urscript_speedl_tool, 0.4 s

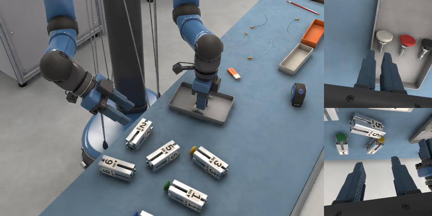R -99 697 638, 74 66 -10, 13 -1 99, 44. L 129 806 779, 0 100 0, 41 0 91, 14. Camera 870, 0 73 69, 100 0 0

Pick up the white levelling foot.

speedl(in_tool([-0.054, -0.012, -0.011, -0.49, -0.42, -0.37]), a=5) # right
rq_move(135) # right
speedl(in_tool([0.000, 0.000, 0.000, 0.00, 0.00, 0.00]), a=5) # left
rq_move(217) # left
